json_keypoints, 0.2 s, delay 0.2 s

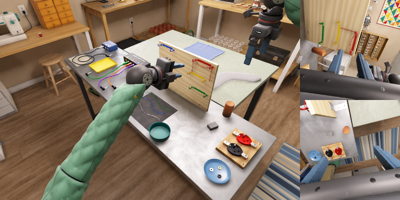R 575 -622 336, 0 0 -100, 0 -100 0, 110. L 759 -401 288, 0 -96 -29, -1 -29 96, 33. Camera 358 76 687, 58 -46 -67, -65 -76 -5
{"right": {"points": [575.4, -622.6, 456.1, 575.2, -557.4, 336.2, 575.0, -687.4, 336.0]}, "left": {"points": [758.7, -286.4, 322.0, 758.4, -409.0, 313.0, 758.7, -393.8, 262.3]}}

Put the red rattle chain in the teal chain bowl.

{"right": {"points": [575.2, -622.4, 456.2, 575.1, -557.4, 336.3, 575.0, -687.4, 336.2]}, "left": {"points": [746.5, -348.3, 264.0, 746.0, -468.9, 287.4, 746.2, -467.6, 234.5]}}
